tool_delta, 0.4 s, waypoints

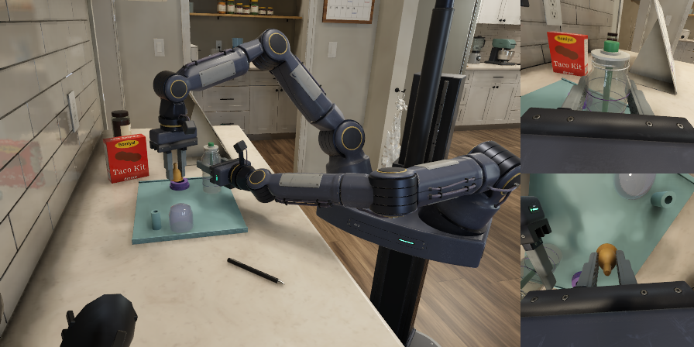R -210 373 903, -1 100 0, -74 -1 -68, 25. L -137 384 1019, -70 0 71, 71 0 70, 54. Base. Camera 480, 1 38 93, 100 -3 0

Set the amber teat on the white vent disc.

R486431439500501500496 L500500500500500500490 B500500500
